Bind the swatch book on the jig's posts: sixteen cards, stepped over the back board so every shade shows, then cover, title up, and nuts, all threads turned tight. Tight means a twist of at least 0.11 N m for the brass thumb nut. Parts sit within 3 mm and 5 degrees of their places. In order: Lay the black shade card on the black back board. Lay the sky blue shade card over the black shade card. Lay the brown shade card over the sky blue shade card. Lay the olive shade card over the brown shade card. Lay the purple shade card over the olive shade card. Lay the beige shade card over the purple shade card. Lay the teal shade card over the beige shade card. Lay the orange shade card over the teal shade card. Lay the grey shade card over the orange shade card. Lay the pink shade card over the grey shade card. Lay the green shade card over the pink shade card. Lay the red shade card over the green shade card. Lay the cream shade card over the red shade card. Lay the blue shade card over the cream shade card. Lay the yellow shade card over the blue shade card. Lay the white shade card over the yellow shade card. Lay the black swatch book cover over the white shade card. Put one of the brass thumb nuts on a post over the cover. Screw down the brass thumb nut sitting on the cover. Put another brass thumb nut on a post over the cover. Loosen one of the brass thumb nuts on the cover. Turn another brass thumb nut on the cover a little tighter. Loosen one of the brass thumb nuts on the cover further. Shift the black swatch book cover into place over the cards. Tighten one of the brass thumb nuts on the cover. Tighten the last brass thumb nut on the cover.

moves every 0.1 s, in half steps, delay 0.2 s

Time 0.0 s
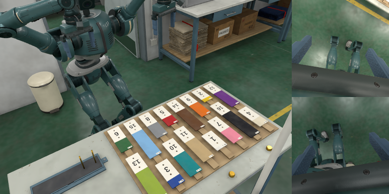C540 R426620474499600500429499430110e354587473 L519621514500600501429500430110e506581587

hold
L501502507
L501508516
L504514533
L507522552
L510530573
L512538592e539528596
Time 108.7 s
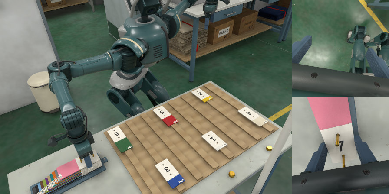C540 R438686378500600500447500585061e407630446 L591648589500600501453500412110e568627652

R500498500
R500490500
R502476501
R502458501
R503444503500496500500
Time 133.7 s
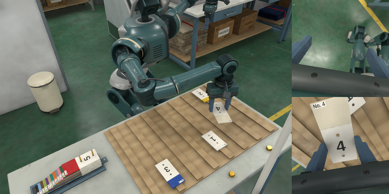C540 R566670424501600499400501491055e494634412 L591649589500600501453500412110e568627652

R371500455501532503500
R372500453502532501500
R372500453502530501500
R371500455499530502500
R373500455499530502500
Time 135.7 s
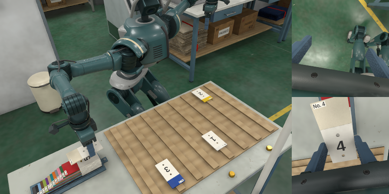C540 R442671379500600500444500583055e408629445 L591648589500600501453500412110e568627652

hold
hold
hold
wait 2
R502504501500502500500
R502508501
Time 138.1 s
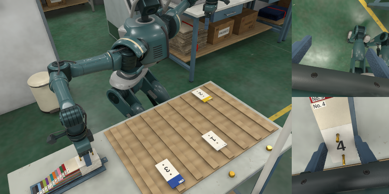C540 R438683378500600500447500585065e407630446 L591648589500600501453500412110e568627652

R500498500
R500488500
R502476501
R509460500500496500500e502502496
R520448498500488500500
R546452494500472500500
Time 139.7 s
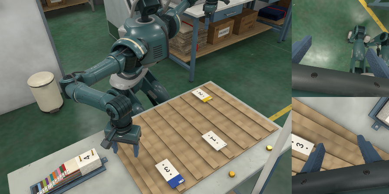C540 R483671374500600501401500513066e431634421 L591648589500600501453500412110e568627652

R596526490500446500500
R582534492500452500500
R570540494500456500500
R548544495500462500500
R530542496498470499500
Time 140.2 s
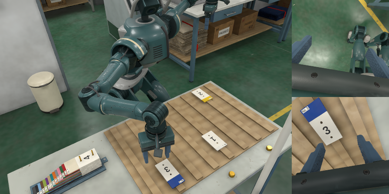C540 R506677371500600500405500468066e446640413 L591648589500600501453500412110e568627652

R513534499498480499500
R506526501500488500500
R503514499
hold
hold
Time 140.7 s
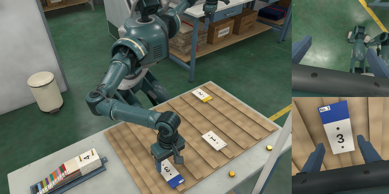C540 R514687371500600500416500446066e452643412 L591648589500600501453500412110e568627652

R500514500
R498526499500502500500
R498530499
R498526499
R500518500
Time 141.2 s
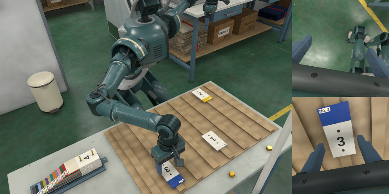C540 R514690371500600500416500446066e452643412 L591648589500600501453500412110e568627652

R500510500500500500460
R502504501500500500460
R500502500500500500460
R500500500500500500460
R500500500500500500490
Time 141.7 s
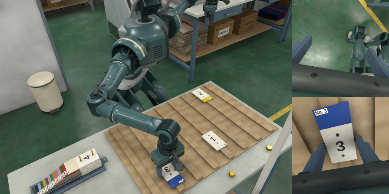C540 R514694370500600500415500447056e451644412 L591648589500600501453500412110e568627652

R500500500500500500490
R500500500500500500490
hold
R500498500
R500488500500502500500
R500476500498504499500
R498462499498512499500
R491448500500522500500
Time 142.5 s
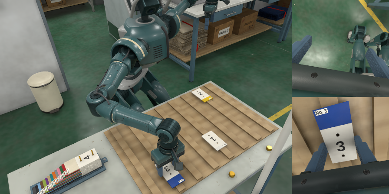C540 R514692370500600500415500448055e451643412 L591648589500600501453500412110e568627652

R477436503501534498500
R459428504501542498500
R434434506500548500500
R415448509500554500500
R402462510500556500500
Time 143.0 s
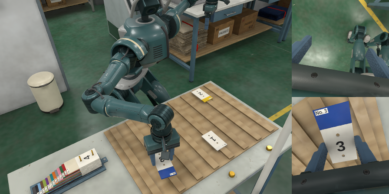C540 R505676371500600500403500477055e445639414 L591648589500600501453500412110e568627652

R398476510502556501500e424478539
R395488511502554501500e429482543
R395496511500554500500
R392498512500556500500
R394498513500556500500
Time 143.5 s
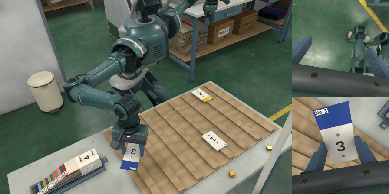C540 R478670374500600500404500528055e426633425 L591648589500600501453500412110e568627652

R395500511500554500500
R398500510499552502500e453490554
R406502509499548502500e463496545
R420506509500542500500
R434508506500534500500
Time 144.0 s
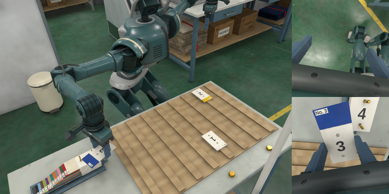C540 R451670377500600500429500570055e412630439 L591648589500600501453500412110e568627652

R447510505500526500500
R463512504499518502500
R477514503499510502500
R491510500500504500500
hold
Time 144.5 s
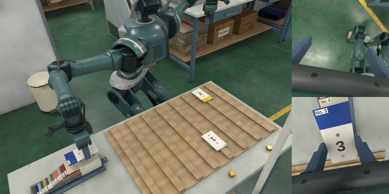C540 R439673378500600500446500584055e408629445 L591648589500600501453500412110e568627652

R500500500
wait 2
R502504501
R502506501
R502508501
R500508500
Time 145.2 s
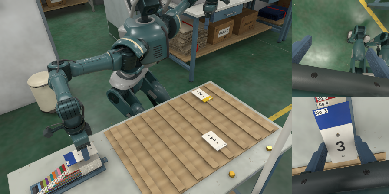C540 R438674378500600500447500584055e407629446 L591648589500600501453500412110e568627652

R500508500
R500508500
R500510500
R500510500
hold
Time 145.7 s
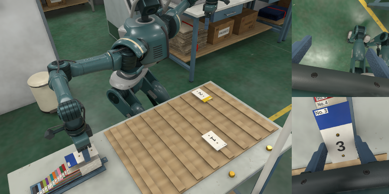C540 R438677378500600500447500585055e407629446 L591648589500600501453500412110e568627652

hold
hold
R500506500
R500512500
R500518500
R500518500
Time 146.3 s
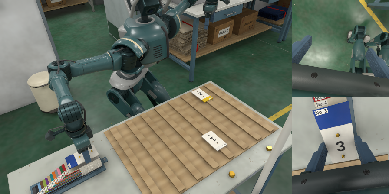C540 R438678378500600500447500585055e407629446 L591648589500600501453500412110e568627652

R500512500
R500506500500500500511
hold
hold
hold
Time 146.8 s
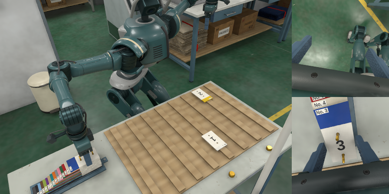C540 R438682378500600500447500585066e407630446 L591648589500600501453500412110e568627652

R500498500
R500488500
R502476501500498500500e500502500
R510458507500496500500
R525448518500490500500
R552454540500482500500
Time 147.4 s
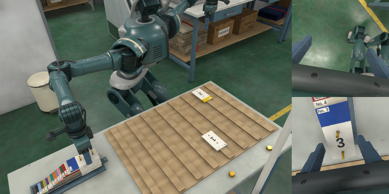C540 R439676378500600500445500584066e407629446 L591648589500600501453500412110e568627652

R574470561500474500500
R592486575500468500500e499482508
R602498582500464500500
R605504583503464499500
R607504584503464499500
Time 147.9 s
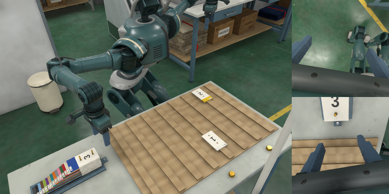C540 R459669395499600499427500568066e407626448 L591648589500600501453501412110e568627652

R607504584503464499500
R607504586503464499500e535516445
R607506586503464499500e549522432
R607506584502464496500e569524423
R609506585502464496500
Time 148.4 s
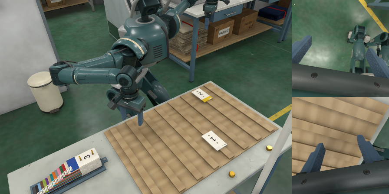C540 R483670415499600499410499543066e412627440 L591648589500600501453501412110e568627652

R607504586503464499500
R606504588503464499500
R607504586503466499500
R605504585503466499500e673542445
R605504585503464499500e671522468
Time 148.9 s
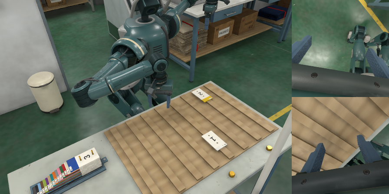C540 R511671437500600500401500512066e438636417 L591648589500600501453501412110e568627652

R602504586501464498500e657496486
R604508587501464498500e647470503 Le500500500
R604512582501464498500e638468519
R602518582501464498500e634486532
R595526577501466498500e622506540
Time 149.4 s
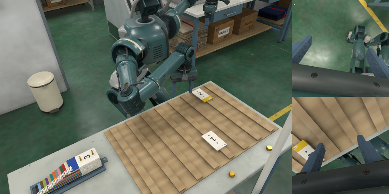C540 R538672460499600499402499479066e482639409 L591648589500600501453501412110e568627652

R586532568501470498500e600510541
R569540556503474499500
R551546542501478498500
R531546524501484498500
R517542512501490498500
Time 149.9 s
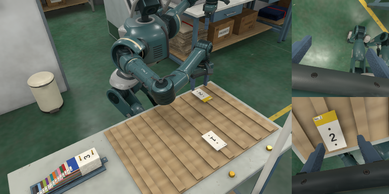C540 R561681479499600499413499452066e515640421 L591648589500600501453501412110e568627652

R507526503501494498500
hold
hold
hold
hold
R501514498
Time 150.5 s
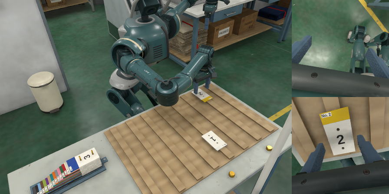C540 R563687480500600500415500447066e516643422 L591648589500600501453500412110e568627652

R501528498
R501532498
R498528499
R500518500
R500510500500498500460
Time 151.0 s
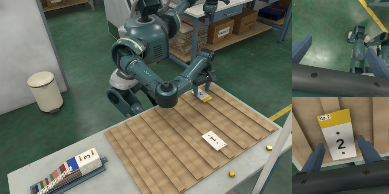C540 R563693480500600500415500447066e516646422 L591648589500600501453500412110e568627652

R500502500500498500460
R500500500500500500460
R500500500500500500460
R500500500500500500490
R500500500500500500490
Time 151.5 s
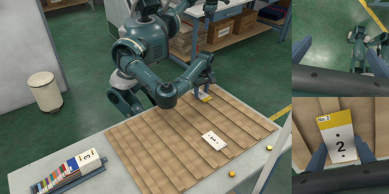C540 R563694480500600500415500447055e515647422 L591648589500600501453500412110e568627652

R500500500500500500490
hold
R500498500
R500488500500502500500
R498476499
R497458497500506500500
R491440492502512501500
R475426478502520501500
R455422463500526500500e454446471 Le498500499
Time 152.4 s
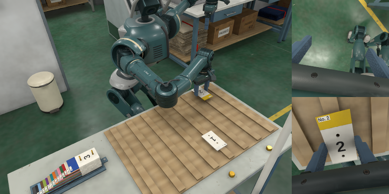C540 R563689480500600500414500448055e515645422 L591648589500600501453500412110e568627652

R433434444500530500500e421442461
R414452432499532502500e395460456
R405472423499534502500
R402486420499534502500
R399494417501534503500
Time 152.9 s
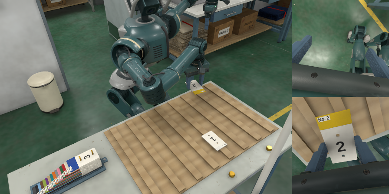C540 R547671466501600500404501473055e492633412 L591648589500600501453500412110e568627652

R399498417501534503500
R398500418499534502500
R398502418499534502500
R398502418499534502500
R397500416499534502500
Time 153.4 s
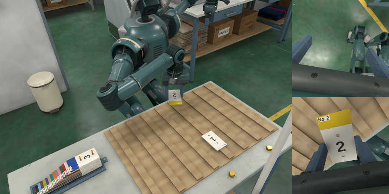C540 R523669447501600500400501501055e460635410 L591648589500600501453500412110e568627652

R397500416497534501500
R398500418497534503500
R398500418498534504500
R398500418499534502500e420478578
R396500418499534502500e429448582
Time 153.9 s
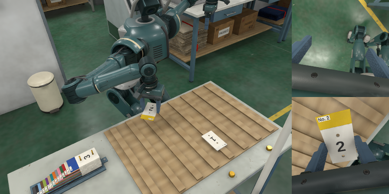C540 R494670423500600500406500535055e420637430 L591648589500600501453500412110e568627652

R397498416497534501500e446450573
R399498417497534501500e466474553
R399500417497532501500e478490536
R398502418499532502500e489492521
R402502420499532502500e493498512
